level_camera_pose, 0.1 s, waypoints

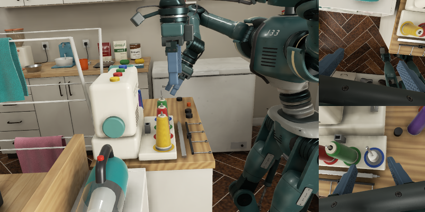R 30 324 1114, -52 84 -14, -25 1 97, 63. L 32 151 664, 0 100 0, 14 0 99, 110. Base. Camera 480, -2 33 94, 100 5 0
R508581528448584486475501597063 L508538416500600500514500599110 B500500500

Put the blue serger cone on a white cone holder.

R505582536449585485472500596063 L508538416500600500513500599110
